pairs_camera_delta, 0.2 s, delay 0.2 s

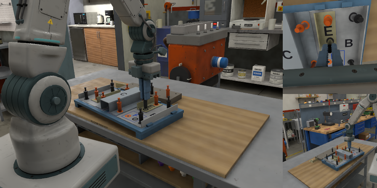R 14 5 830, 5 94 35, 69 22 -69, 8. Camera 1254, -5 -94 -35

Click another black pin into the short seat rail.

position x=-1 y=+19 z=+7 rotation rx=-0.1 ry=+0.0 rz=+0.2 grip=-8
